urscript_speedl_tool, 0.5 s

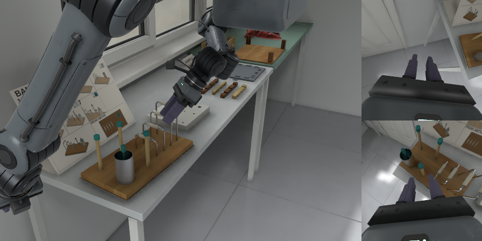R -44 485 955, -62 77 -13, -21 0 98, 36. L -362 506 592, -39 77 51, 80 0 60, 25. Base. Camera 1483, 0 46 89, 100 0 0

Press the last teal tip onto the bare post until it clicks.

speedl(in_tool([-0.029, 0.005, -0.028, 0.00, 0.02, 0.00]), a=5) # right
rq_move(65) # right
speedl(in_tool([0.000, 0.000, 0.000, 0.00, 0.00, 0.00]), a=5) # left
rq_move(186) # left
set_base([0.000, 0.000, 0.000])
